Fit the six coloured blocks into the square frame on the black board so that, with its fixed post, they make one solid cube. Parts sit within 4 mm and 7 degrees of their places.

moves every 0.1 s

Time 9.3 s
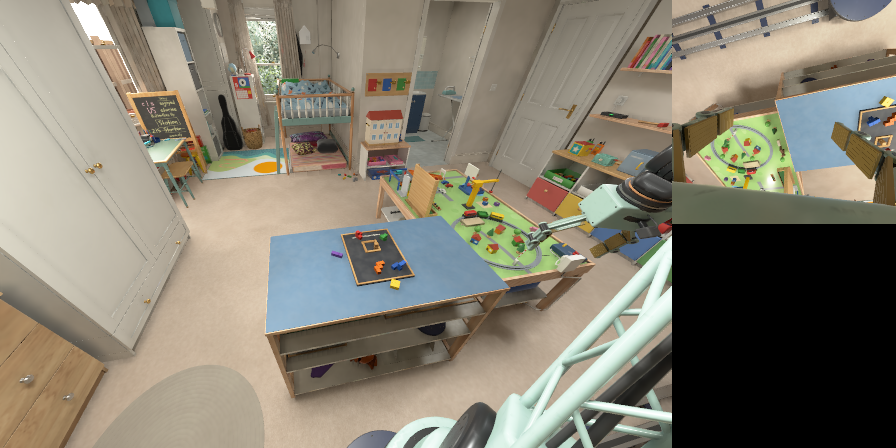C538 R681624374502597526401498516176e614460298

R500500500500500500460
R493500504500500500460
R481501509501499501460
R468503515502500503460
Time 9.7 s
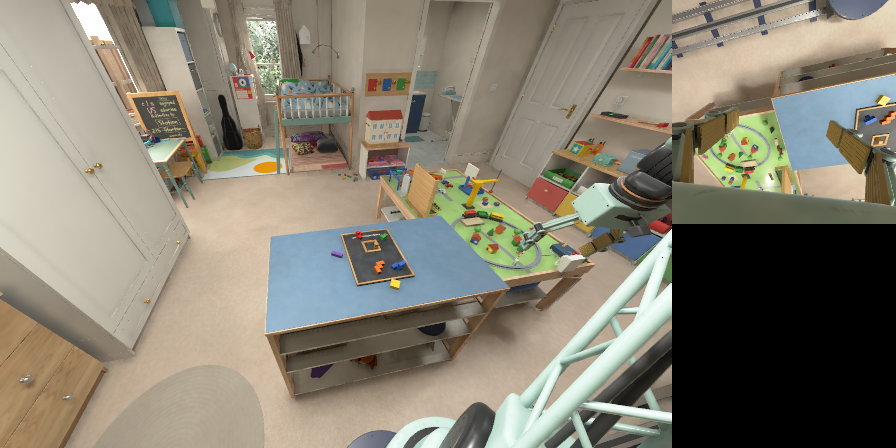C538 R676624376501596526401497515155e612459299

R459505519503502506460
R453507523504505508460
R451509523506507510460
R451510523506509511460
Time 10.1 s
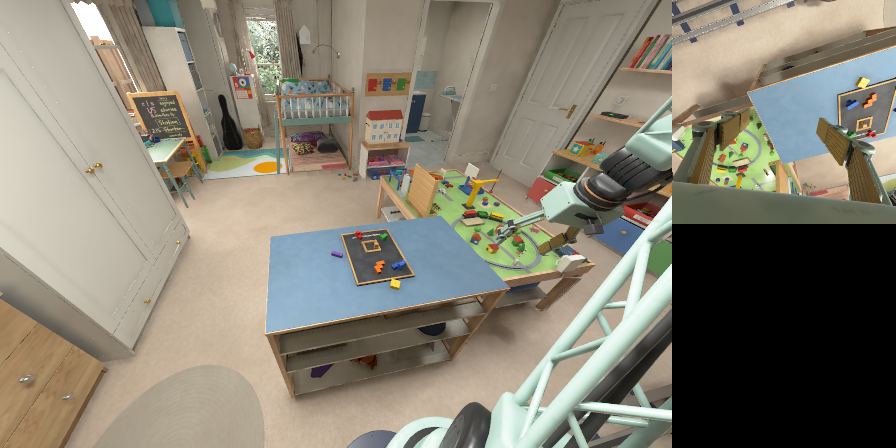C538 R656627385494595532404486523123e607459303

R452511523506510511460
R451512524506511512460
R451512523506511512460
R453512523505512512464
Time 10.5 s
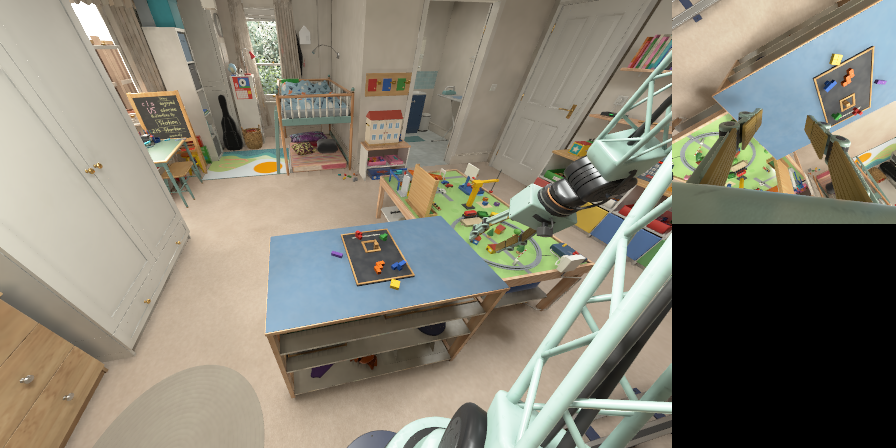C538 R636633395486591540412470537079e604460308

R452513523504512511500
R452513523504512511500
R452514523503512510500
R453514523502512509500
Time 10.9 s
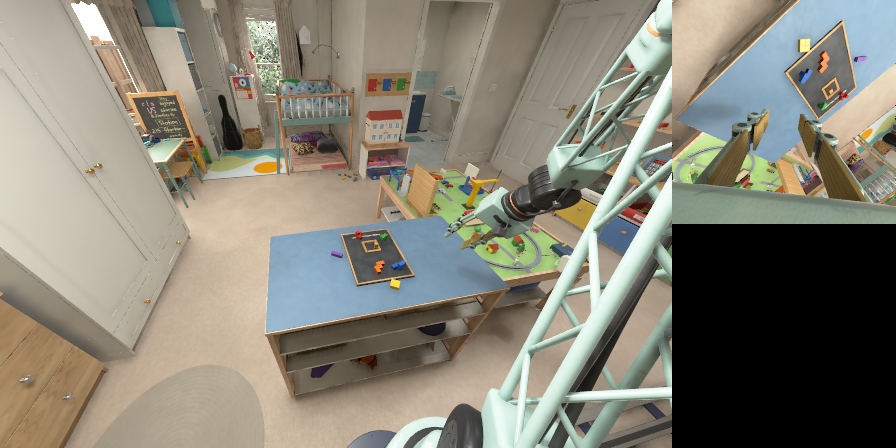C538 R616638405483587546425458551060e599462316

R453515523501512509500
R453514523501511508500
R453515523501511507500
R452515523500510507500
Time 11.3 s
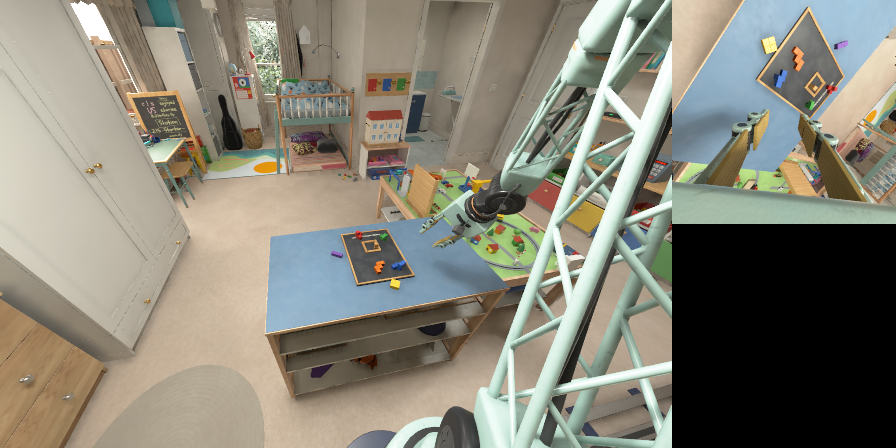C538 R599644413482586548438452562060e591465327

R453516523500510506500
R453516522500510505500
R452516522500509505500
R453516523499508504500
